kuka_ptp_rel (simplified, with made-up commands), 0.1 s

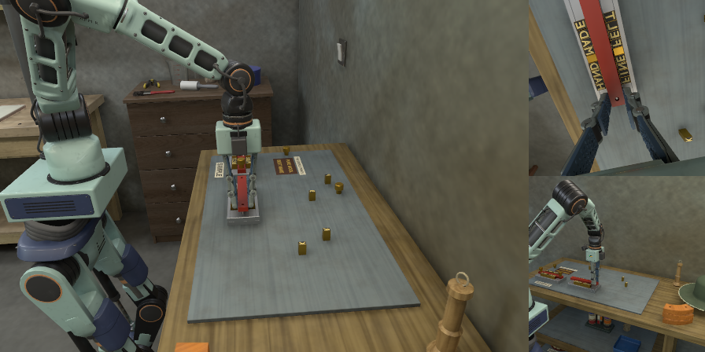R joints 67 38 64 113 -41 57 -73, 447 -135 74, 0 -1 -100, 100 1 0, 23. Torso joints 416. Base. Camera 460 -929 517, 5 90 -44, 100 -7 -3

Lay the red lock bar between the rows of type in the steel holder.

PTP_REL {A1 -0.33, A2 0.24, A3 -0.45, A4 0.18, A5 -0.35, A6 -0.43, A7 0.28}
GRIP(10.4)
